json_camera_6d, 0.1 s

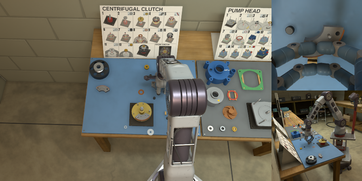R 130 -14 1280, 0 40 92, -7 -91 40, 0, tips 18 -7 130, 18 7 130, -18 5 129, -18 -5 129. Base. Camera 1199, 0 -40 -92
{"arm": {"position": [0.130, -0.014, 1.280], "rotation": [-0.998, 0.061, -0.028, -0.067, -0.914, 0.400], "gripper": 0.000, "thumb": [0.018, -0.007, 0.130], "index": [0.018, 0.007, 0.130], "middle": [-0.018, 0.005, 0.129], "ring": [-0.018, -0.005, 0.129]}, "base": [0.000, 0.000, 0.000]}

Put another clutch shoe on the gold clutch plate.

{"arm": {"position": [0.115, 0.008, 1.242], "rotation": [-0.998, 0.053, -0.025, -0.058, -0.914, 0.402], "gripper": 0.000, "thumb": [0.018, 0.006, 0.120], "index": [0.018, -0.014, 0.114], "middle": [-0.018, -0.016, 0.114], "ring": [-0.018, 0.015, 0.114]}, "base": [0.000, 0.000, 0.000]}
